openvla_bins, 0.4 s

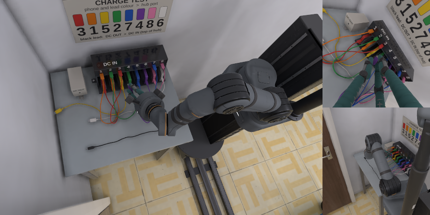R -128 -82 899, -50 -47 73, -14 -79 -60, 19. Base. Camera 960, 17 -38 -91

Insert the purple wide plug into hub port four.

120 86 158 122 140 156 0 128 128 128
